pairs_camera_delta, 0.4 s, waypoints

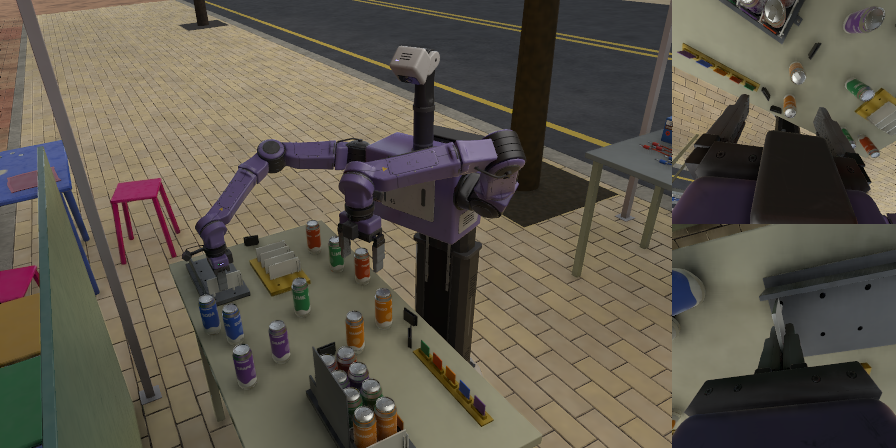R -363 195 1716, 6 87 49, -45 -42 79, 7. L 63 85 1317, 6 87 49, -73 -30 62, 94. Base. Camera 1057, -6 -87 -49

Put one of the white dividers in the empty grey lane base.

R: position x=+1 y=+22 z=+13 rotation rx=-0.1 ry=-0.1 rz=+0.1 grip=-7 | L: position x=+0 y=+0 z=+0
